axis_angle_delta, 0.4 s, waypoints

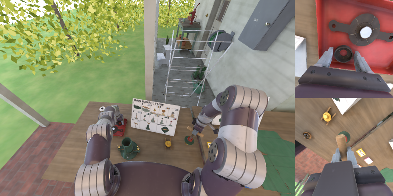R 395 -292 267, 0 0 -100, 84 -54 0, 23. L 552 333 25, 1 0 -100, 2 100 1, 66. Base. Camera 24 7 959, 69 6 -72, 9 -100 0

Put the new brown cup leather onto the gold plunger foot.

right position: 0.0 0.0 0.2; gripper: 0.0
left position: -3.6 -4.3 5.4; rotation: -0.04 0.08 -1.00 17.4; gripper: 7.5
base: 0.0 0.0 0.0
